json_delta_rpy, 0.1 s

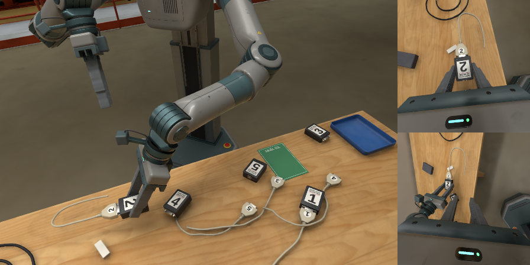R 674 149 285, 28 28 -92, -69 -61 -40, 36. L 811 286 89, 36 -36 -86, -72 -70 -1, 49. Camera 1059 636 645, -66 -37 -65, -43 90 -7

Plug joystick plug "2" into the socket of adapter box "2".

{"right": {"position": {"x": -0.2, "y": 0.2, "z": 0.1}}, "left": {"position": {"x": 0.5, "y": -0.6, "z": -13.9}, "grip": 0.31}}
